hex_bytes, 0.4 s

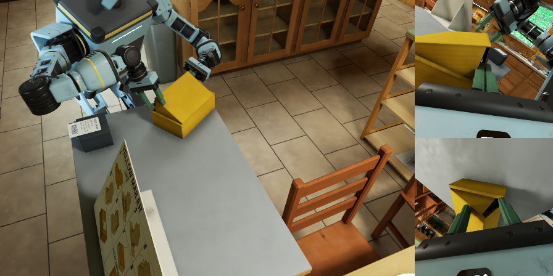R -205 821 976, 35 93 -11, -89 37 28, 58. L -106 850 1157, -56 0 -83, -79 -29 53, 2. Base. Camera 946, -1 72 69, 100 1 0

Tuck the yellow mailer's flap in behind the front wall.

8A170D73C80080580D79C800800800800800800FF4800800800
